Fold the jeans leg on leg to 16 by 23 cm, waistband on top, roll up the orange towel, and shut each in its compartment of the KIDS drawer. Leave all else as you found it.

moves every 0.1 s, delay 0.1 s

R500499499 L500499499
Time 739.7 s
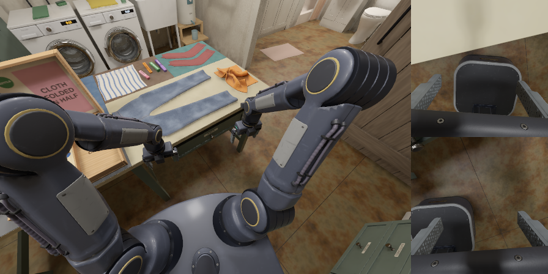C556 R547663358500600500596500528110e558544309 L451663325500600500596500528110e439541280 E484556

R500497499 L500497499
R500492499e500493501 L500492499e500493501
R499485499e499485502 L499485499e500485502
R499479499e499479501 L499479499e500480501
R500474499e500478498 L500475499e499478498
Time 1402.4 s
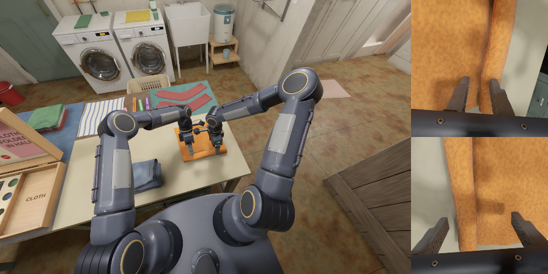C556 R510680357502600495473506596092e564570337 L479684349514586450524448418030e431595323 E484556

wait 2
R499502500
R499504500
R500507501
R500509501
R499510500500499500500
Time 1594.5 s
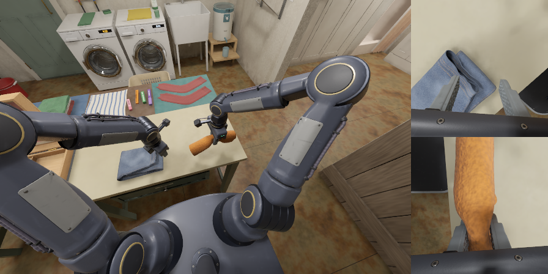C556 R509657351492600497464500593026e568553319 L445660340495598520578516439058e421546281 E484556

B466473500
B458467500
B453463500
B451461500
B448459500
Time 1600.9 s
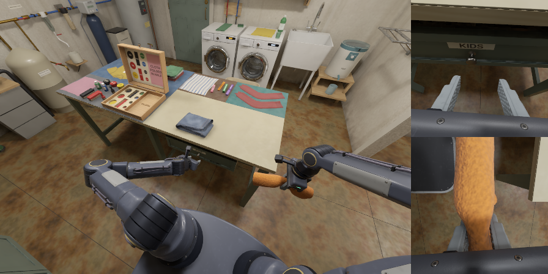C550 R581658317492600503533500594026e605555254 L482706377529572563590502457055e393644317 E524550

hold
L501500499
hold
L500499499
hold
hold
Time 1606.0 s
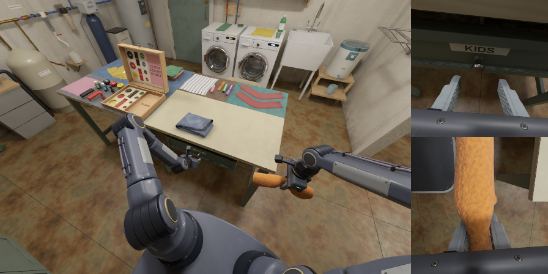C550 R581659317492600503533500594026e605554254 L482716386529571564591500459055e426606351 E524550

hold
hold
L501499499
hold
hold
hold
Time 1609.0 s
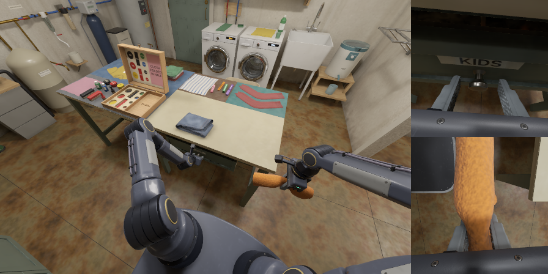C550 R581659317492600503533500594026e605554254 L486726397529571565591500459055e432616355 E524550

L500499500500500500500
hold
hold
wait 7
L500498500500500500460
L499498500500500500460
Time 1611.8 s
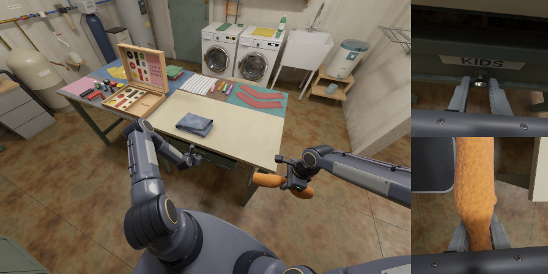C550 R581659316492600503533500594026e605554254 L485726396528570565591501460027e431616354 E524550

L494500483
L493500481
L492500479
L491500477
L490500476
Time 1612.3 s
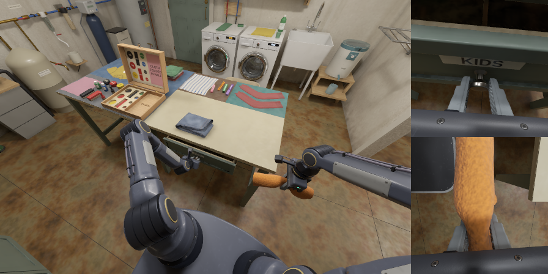C550 R581659316492600503533500594026e605554253 L482726389529570566591501460027e428616352 E524550

L490500474
L490500474
L489500473
L489500473
L489500473498500500500
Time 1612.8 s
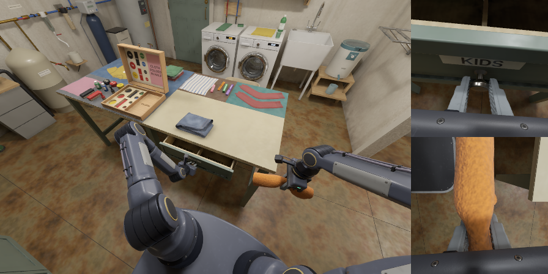C550 R581659316492600503533500594026e605554253 L478725378529570566591501459027e423617350 E524550

L489500473
L489500473
L489500473
L489500474
L490500475
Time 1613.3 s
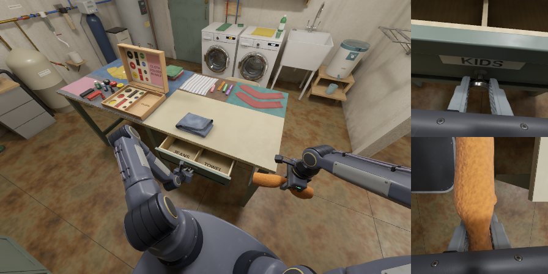C550 R581659316492600503533500594026e605554254 L473725367529570566591501459027e417619347 E524550

L491500478
L492500480
L494500484
hold
hold
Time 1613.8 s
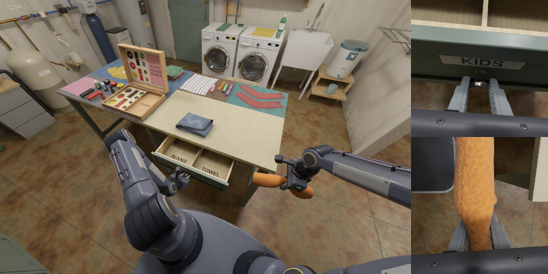C550 R581659317492600503533500594026e605554254 L469725359529570566591500459027e413621344 E524550

hold
L498500493
L497500491
L496500490
L496500490
L495500489
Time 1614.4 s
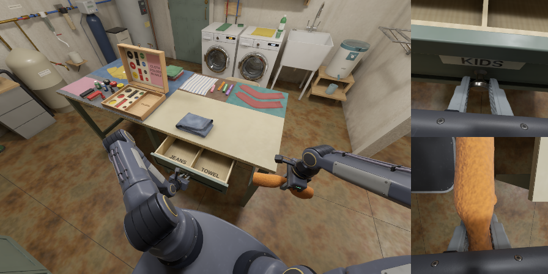C550 R581659317492600503533500594026e605554254 L468725357529570566591500459027e412622344 E524550

L495500489
L495499489
L495499489
L496499490
L496499490499500500500
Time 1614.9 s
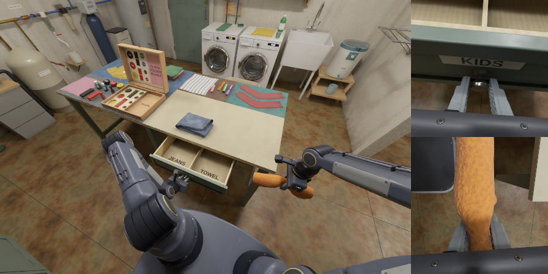C550 R581659317492600503533500594026e605554254 L467725354529570565591500459027e411622343 E524550

L495499489
L495499489
L496499490
L496499490
L495499490
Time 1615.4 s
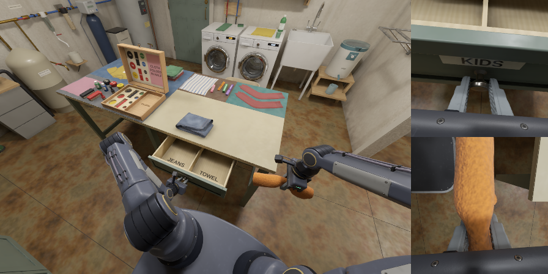C550 R581659317492600503533500594026e605554254 L466725352529570565591500459027e409623341 E524550

L495499489
L495499489
L495499490
L496499490
L495499490
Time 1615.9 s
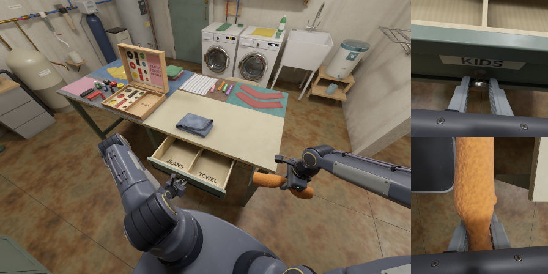C550 R581659317492600503533500594026e605554254 L464725349529570565591500459027e408624340 E524550

L495499490
L495499490
L495499490
L495499490
L495499490
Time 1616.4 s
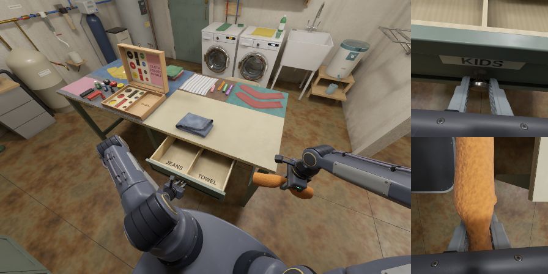C550 R581659317492600503533500594026e605554254 L463725346529570565591500459027e407625339 E524550

L495499490
L495499490
L495499490
L495499489
L495499489
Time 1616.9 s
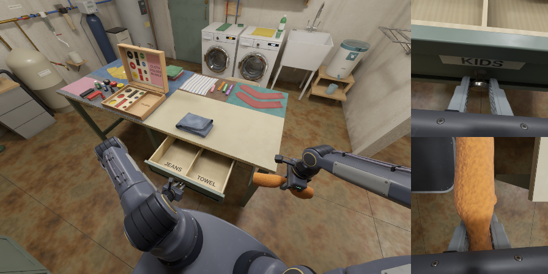C550 R581659317492600503533500594026e605554254 L462725343529570565591500459027e405626338 E524550

L495499490
L495499490
L495499490
L495499490
L495499490
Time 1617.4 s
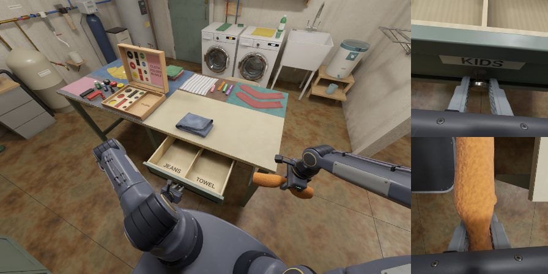C550 R581659317492600503533500594026e605554254 L460725340529570565591500459027e404627336 E524550

L495499490
L495499490
L495499489
L495499490
L495499490
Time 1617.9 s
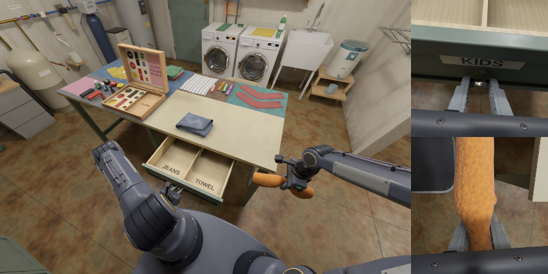C550 R581659317492600503533500594026e605554254 L459725337530570565591500459027e402628335 E524550

L495499490
L495499490
L495499490
L495499490
L495499490
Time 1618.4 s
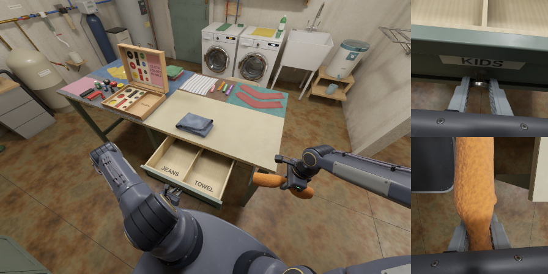C550 R581659317492600503533500594026e605554254 L458725335530570565591500459027e401628333 E524550

L495499490
L495498490
L495498490
L495498490
L495498489
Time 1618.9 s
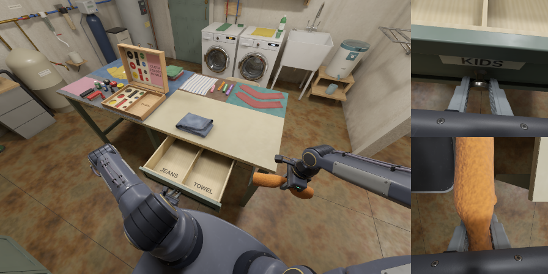C550 R581659317492600503533500594026e605554254 L457725332530570565591500459027e400629331 E524550

L495498490
L495498490
L495498490
L495498489
L495498490
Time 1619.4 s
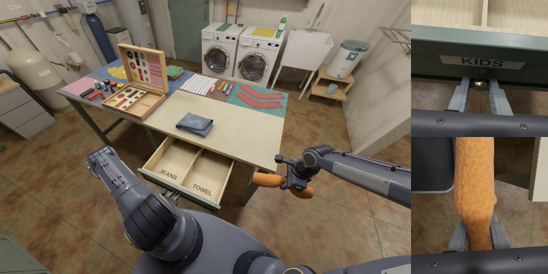C550 R581659317492600503533500594026e605554254 L455725329530570565591500459027e398630330 E524550

L495498490
L495498490
L495498490
L495498490
L495498490
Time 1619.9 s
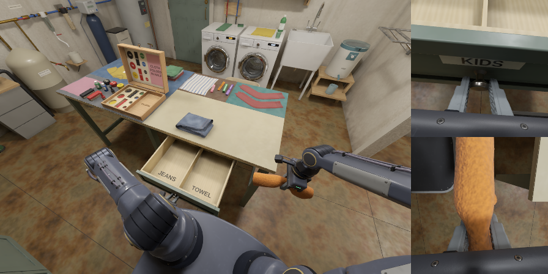C550 R581659317492600503533500594026e605554254 L454725326530570565591500459027e397631328 E524550

L495498490
L495498490
L495498490
L495498490
L495498490
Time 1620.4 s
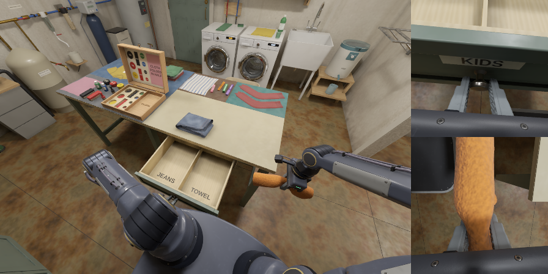C550 R581659317492600503533500594026e605554254 L453725323530570565591500459027e396632326 E524550

L495498490
L495498490
L495498490
L495498490
L495498490
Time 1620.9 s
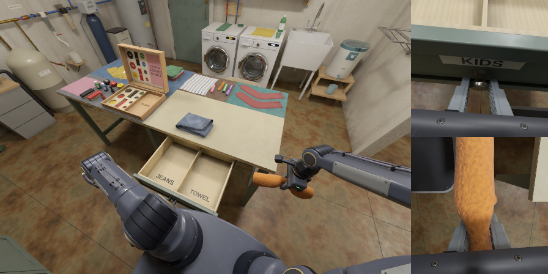C550 R581659317492600503533500594026e605554254 L452725320530570565591500459027e394632324 E524550

L495498491
hold
hold
hold
L500499499500500500500
hold
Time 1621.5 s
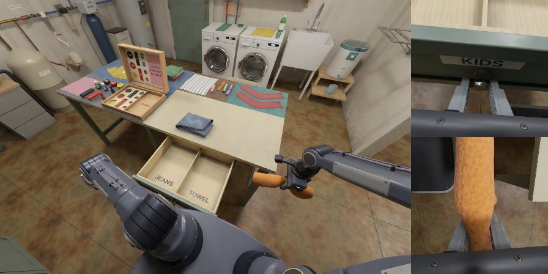C550 R581659317492600503533500594026e605554254 L451725319530570565591500459027e394633323 E524550

hold
hold
L500499499500500500529
hold
hold
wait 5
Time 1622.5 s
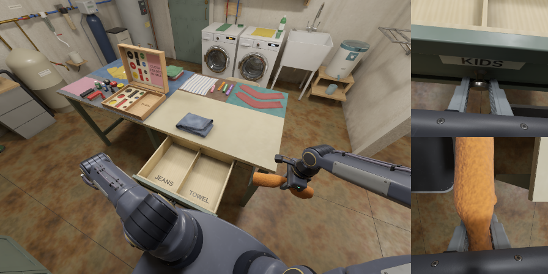C550 R581659317492600503533500594026e605555254 L451725319530570565591500459033e394633324 E524550

hold
hold
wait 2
R497499500500501500500 L498497496
R491500502500504500500 L494490488499499501500
R483501504500507500500 L492483483498499501500
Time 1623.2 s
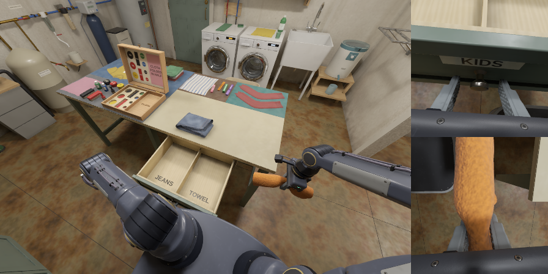C550 R581659317492600503534500594026e605555255 L451725319530570565591500459056e394633324 E524550

R474501507500512501500 L493478487
R468501510501516501500 L496477493
R467502510501518500500 L498477498
R468502509500518500497 L498479501
R468502509500518500496 L498480503500500500500
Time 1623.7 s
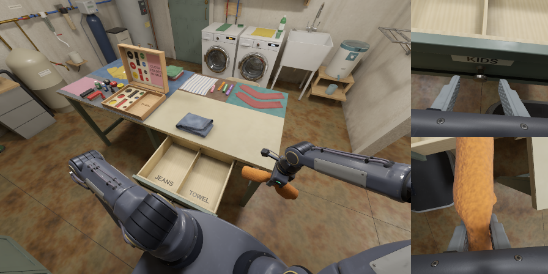C550 R567660322493600505554500584026e600554263 L448714313528572564591500460056e391623321 E524550

R468502509501518500508 L498482503499500501500
R467502510501519500497 L497482503
R468503510500519500500 L497482504
R467503510500519500500 L497483505
R467503509501519500500 L498483505
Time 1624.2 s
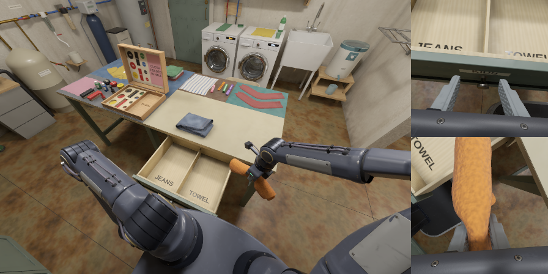C550 R550662327495600507579499561025e589553275 L446704316528572563592500460056e393610323 E524550

R467504510501519500500 L498483505500500500500
R467504510500518500500 L497483505
R466504511500519500500e472506520 L498483506499500500500
R465504512501519500500 L499483508
R464505513501519501500 L500483510
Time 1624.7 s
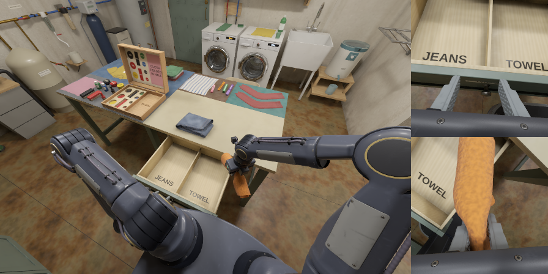C550 R532664333499600508595499530022e574555286 L445696319528573563592500460056e397595324 E524550

R463505512500518501500 L501483512500500501500
R463506512500518500500 L501483514499500501500
R464507512501518500500 L502484515
R464508513501519501500 L501484516
R466509512500519501500 L502485517500500500500
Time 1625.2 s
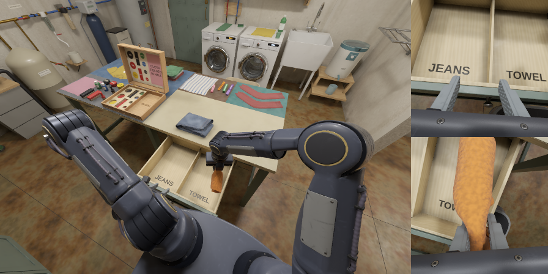C550 R512668341502600509600499496022e556559294 L445687326527574561591500460056e407577324 E524550

R469510512500518501500 L503485517499500500500
R471512511501516500500 L503486517
R474516510501513500500 L503486518500500501500
R476522509501509501500 L503487519
R479529509501506501500 L504488520500500500500
